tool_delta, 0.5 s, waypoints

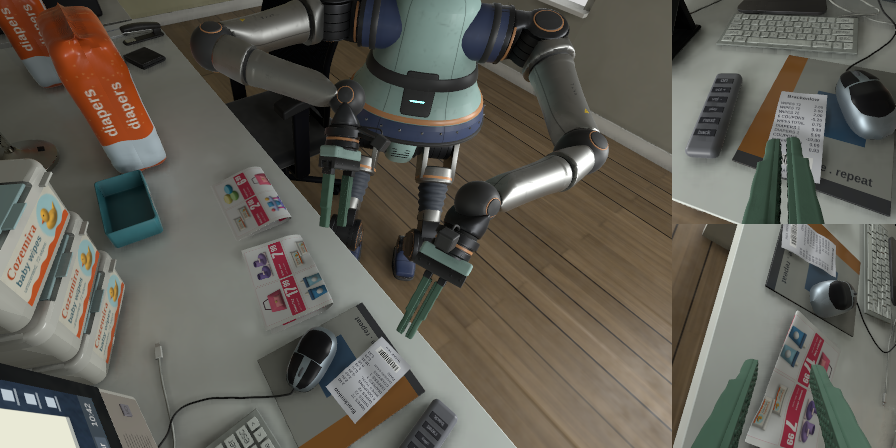R 18 539 452, -8 73 -68, -63 -57 -53, 44. L 138 553 242, -44 62 -64, -82 1 57, 4. Camera 645, 3 77 63, 100 -4 0

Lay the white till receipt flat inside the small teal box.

R534503507493514494501 L502517573500501500496
